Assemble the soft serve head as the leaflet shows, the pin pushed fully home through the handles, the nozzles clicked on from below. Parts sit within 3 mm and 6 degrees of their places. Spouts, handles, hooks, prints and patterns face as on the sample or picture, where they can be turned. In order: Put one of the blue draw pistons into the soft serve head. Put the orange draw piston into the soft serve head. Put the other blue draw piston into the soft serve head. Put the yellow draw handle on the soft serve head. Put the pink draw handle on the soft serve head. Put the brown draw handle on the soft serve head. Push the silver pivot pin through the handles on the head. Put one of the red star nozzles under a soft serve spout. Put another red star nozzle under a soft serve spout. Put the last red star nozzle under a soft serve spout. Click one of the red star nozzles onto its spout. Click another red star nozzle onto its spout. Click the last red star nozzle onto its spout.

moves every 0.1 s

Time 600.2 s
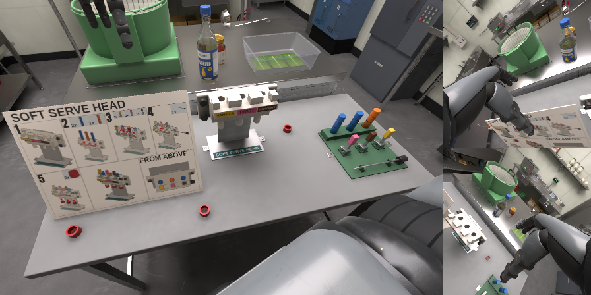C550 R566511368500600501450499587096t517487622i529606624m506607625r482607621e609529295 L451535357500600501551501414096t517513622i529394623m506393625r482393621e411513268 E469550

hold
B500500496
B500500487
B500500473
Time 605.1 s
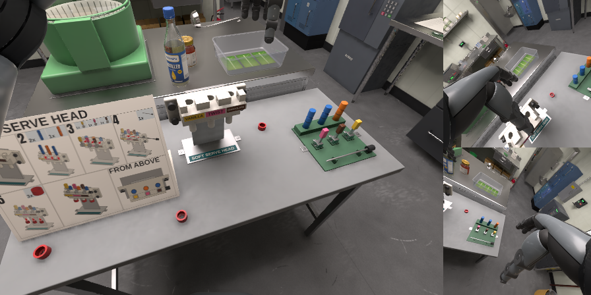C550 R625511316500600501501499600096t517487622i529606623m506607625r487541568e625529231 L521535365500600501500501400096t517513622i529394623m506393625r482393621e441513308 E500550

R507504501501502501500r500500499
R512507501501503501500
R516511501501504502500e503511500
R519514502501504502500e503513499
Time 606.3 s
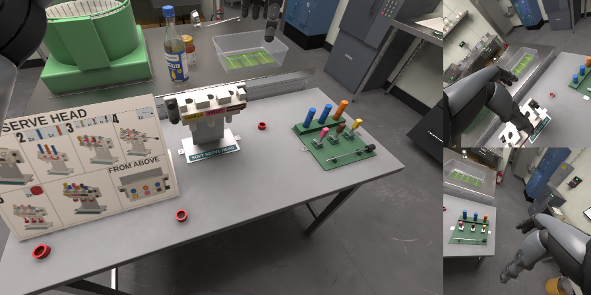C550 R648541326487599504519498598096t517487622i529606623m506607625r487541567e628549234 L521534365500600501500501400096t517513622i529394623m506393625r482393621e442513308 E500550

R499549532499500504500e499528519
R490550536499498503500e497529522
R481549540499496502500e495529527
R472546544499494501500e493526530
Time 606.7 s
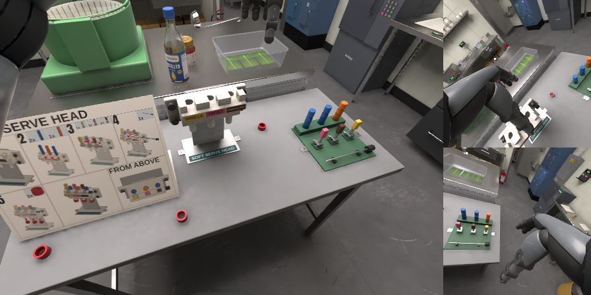C550 R645563342481598502516501599096t517487622i529606623m506607625r487541567e627562244 L521535365500600501500501400096t517513622i529394623m506393625r482393621e441513308 E500550

R464542546499492500500e491522532
R457538546500491499500e490518533
R451532546501490498500e488516534
R446527543501489497500e486513535
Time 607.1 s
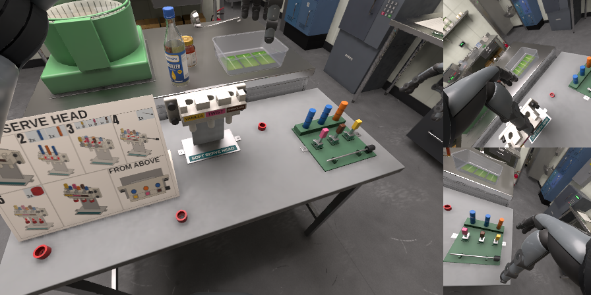C550 R627580362482598498503503600096t517487622i529606623m506607625r487541567e623570259 L521535365500600501500501400096t517513622i529394623m506393625r482393621e441513308 E500550

R443521540501489496500
R443516536502489496500
R445512531502489496500
R448509526502489495500e486501526
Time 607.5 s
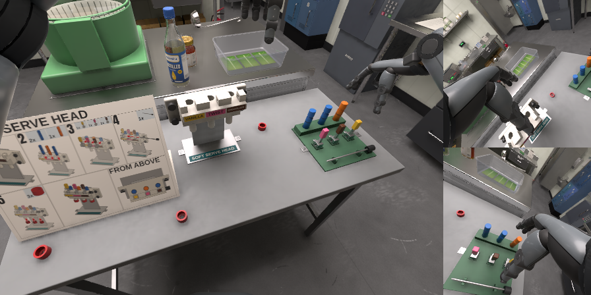C550 R603588379489599496486502599096t517487622i529606623m506607625r487541567e616573273 L521535365500600501500501400096t517513622i529394623m506393625r482393621e442513308 E500550

R452506522503490495500e488498522
R458504518503492495500e489498518
R465502513502493496500e490498515
R473501510502494497500e492498512
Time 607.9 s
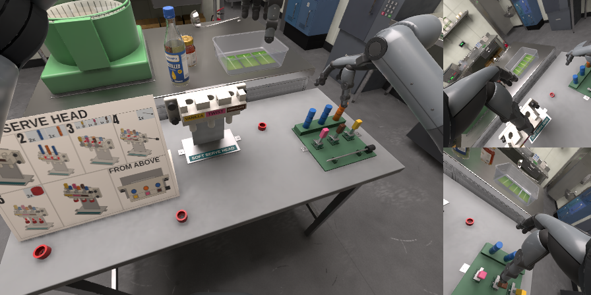C550 R585590387498600498473501596096t517487622i529606623m506607625r487541567e611572282 L521535365500600501500501400096t517513622i529394623m506393625r482393621e442513308 E500550

R481501507502496498500e494499508
R489500503501498499500e497499504
R495500501
hold
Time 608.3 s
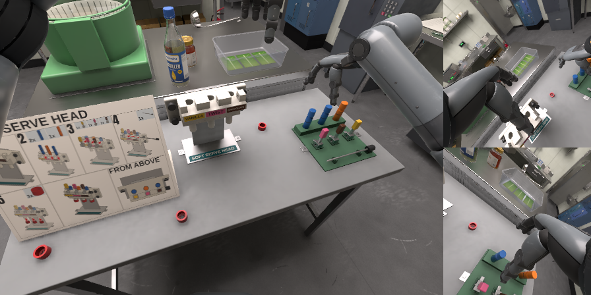C550 R579590389500600500469500595096t517487622i529606623m506607625r487541567e609571285 L521535365500600501500501400096t517513622i529394623m506393625r482393621e442513308 E500550

R500500500500500500500
hold
Rt500502501i500499501m500498500
R500504499t500507502i499493501m500493500 L494498500
R500510499t500511502i499489501m500488500 L487496500
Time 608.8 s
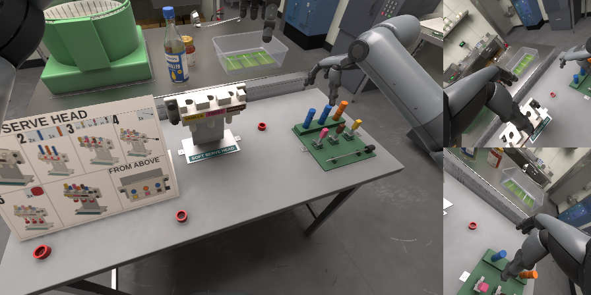C550 R579592389500600500469500595095t517491623i529601624m506603625r487541567e609572285 L519534365500600501500501400096t517513622i529394623m506393625r482393621e441513308 E500550

R500519499t500510501i499486501m500488500 L475493500
R499526500t500512500i499488500m500488500 L463489500
R499525500t500510500i499488500m500488500 L454486499
R499517500t500510500i499489500m500488500 L450486499
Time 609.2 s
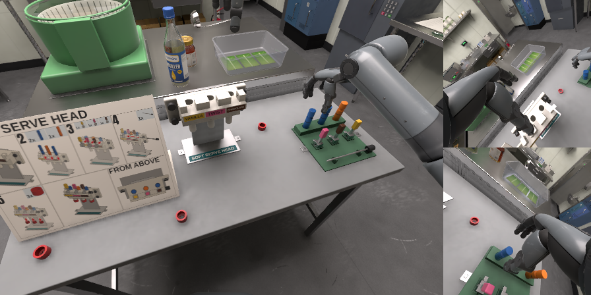C550 R579601389500600500469500595065t517505624i527586625m506587625r487541567e609576283 L503530365500600501500501400096t517513622i529394623m506393625r482393621e428513306 E500550

R500509499t500512500i499488500m500488500 L450486500
R500503499t500511500i499488500m500488500 L451485500
Rt500510500i500495500m500490500 L451486500
Rt500509500i500495500m500495500 L451485500
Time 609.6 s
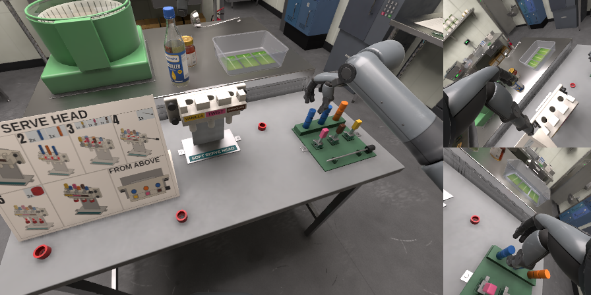C550 R579603389500600500469500595041t517517624i526574625m506574625r487541567e608577282 L481524365500600501500501400096t517513622i529394623m506393625r482393621e413514300 E500550

Rt500501500 L450486500
Rt501512497i499491498m500493498r500500498 L450486500
Rt500502500i500499500m500499500r500499500 L452486500
Rt500509498i500496499m500496499r500500499 L456487500
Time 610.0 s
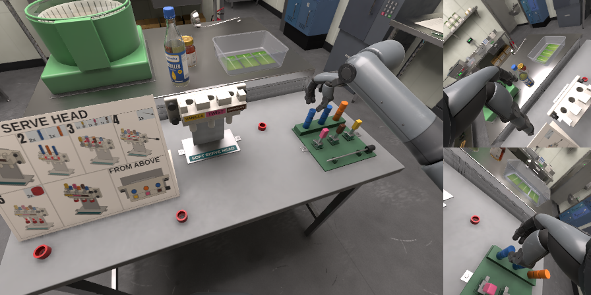C550 R579603389500600500469500595029t518524623i526569624m506570624r487540566e609577282 L460517365500600501500501400096t517513622i529394623m506393625r482393621e402515292 E500550

Rt499497501i500504501m500503501r500500501 L467490500
L479493500
L490496500
L497499500
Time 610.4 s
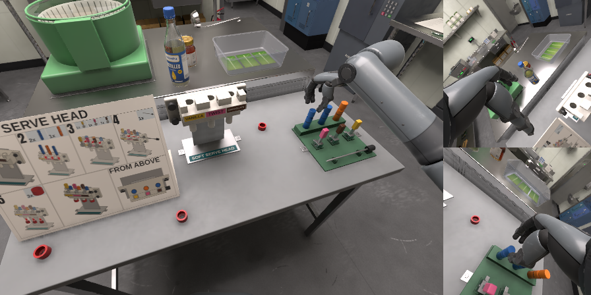C550 R579603389500600500469500595033t517522624i526572625m506572625r487540566e609577282 L451515365500600501500501400096t517513622i529394623m506393625r482393621e398515288 E500550

L500500500500500500500
L500500500
hold
R501501500
R501504500
R502508500
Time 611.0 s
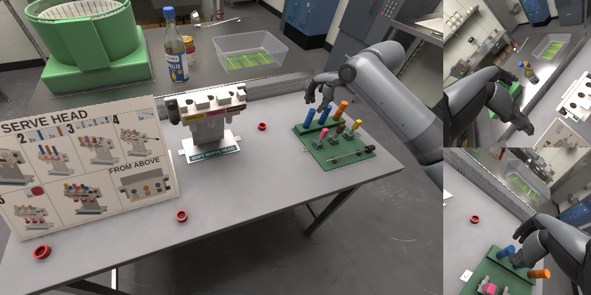C550 R579604389500600500469500595033t517522624i526572625m506572625r487540566e609577282 L451515365500600501500501400096t517513622i529394623m506393625r482393621e398515288 E500550

R502511500500501500500
R501512500
R500512500t500502500i500498500m500498500
R500509500t500506500i499494500m500495500
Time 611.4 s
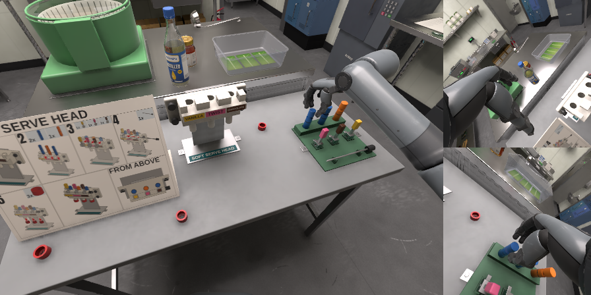C550 R580609389500600500470500595033t517522624i526572625m506572625r487540566e608579281 L451515365500600501500501400096t517513622i529394623m506393625r482393621e398515288 E500550

R500505500
R500502500t500505500i499494500m500495500
R500501500t500504500i499494500m500495500
Rt500503500i499494500m500495500
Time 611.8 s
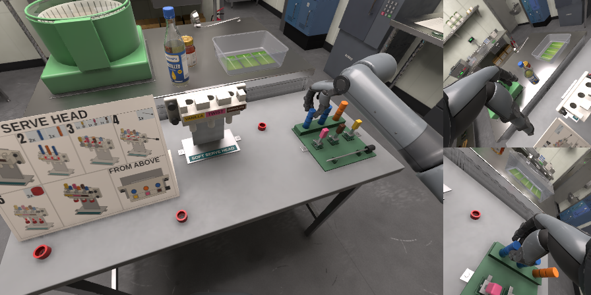C550 R580610389500600500470500595020t517528624i525564625m506566625r487540566e608579281 L451515365500600501500501400096t517513622i529394623m506393625r482393621e398515288 E500550

Rt500504500i499494500m500495500
Rt500499500i500499499m500495500
Ri500500499m500495500
Rt501504499i500496499m500499499
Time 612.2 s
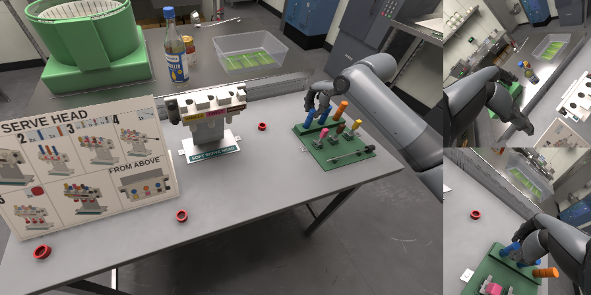C550 R580610389500600500470500595018t516527624i525562625m506560625r487540566e608579281 L451515365500600501500501400096t517513622i529394623m506393625r482393621e398515288 E500550

Rt501512498i499493499m500498499r500500499
Rt501515496i499491498m500497498r500500497
Rm500496498
Rm500495498r500500497
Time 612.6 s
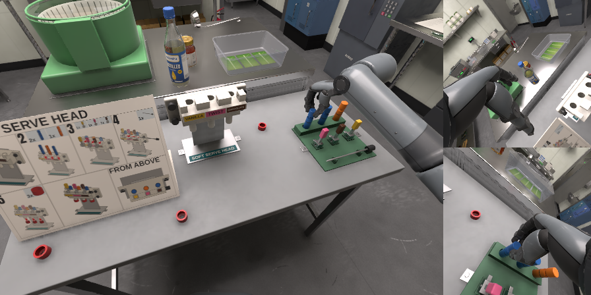C550 R580610389500600500470500595015t516530624i525561625m506561625r487540564e608579281 L451515365500600501500501400096t517513622i529394623m506393625r482393621e398515288 E500550

Rt502513497r500500497
R500497500t503521493i499487496m500491496
R500493500t504529489i499483494m500487494r500500497
R499483500t504530489r500500497
